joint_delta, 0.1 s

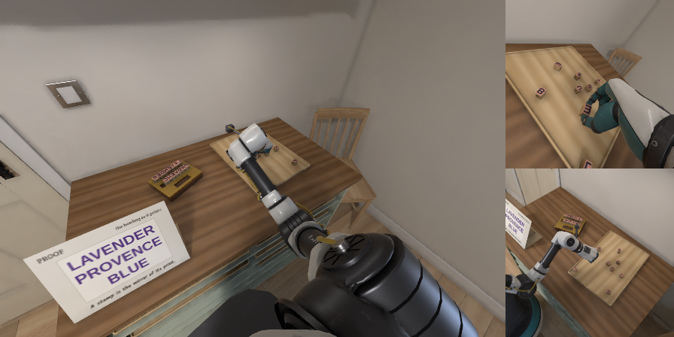R joints 26 25 92 -9 -89 63, 531 -473 953, 19 -1 -98, 39 -92 8, 10, tips 15 30 124, 16 63 125, 6 45 63, -10 43 56, -22 42 51. Torso joints 364. Base. Head -40 42. Camera 68 -58 1470, 55 -47 -69, -64 -77 2

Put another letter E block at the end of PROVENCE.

R519436499491555395490t502516495i501486495m500500500r500499500l500500500 B500500500 E501500
